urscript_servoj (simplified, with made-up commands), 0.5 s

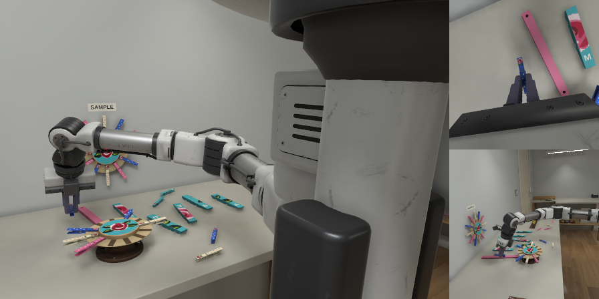R joints 20 91 -85 76 -108 84 61, 902 187 73, 37 -1 -93, -8 -100 -3, 9. Torso joints 616. Base. Camera 33 285 398, 81 -54 -20, -55 -83 2
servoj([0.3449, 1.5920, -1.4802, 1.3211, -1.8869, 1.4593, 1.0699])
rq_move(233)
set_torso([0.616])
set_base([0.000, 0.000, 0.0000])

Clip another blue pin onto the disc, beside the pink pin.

servoj([0.5427, 1.5552, -1.4060, 1.8218, -1.8813, 1.6012, 1.5307])
rq_move(255)
set_torso([0.621])
set_base([0.000, 0.000, -0.0002])
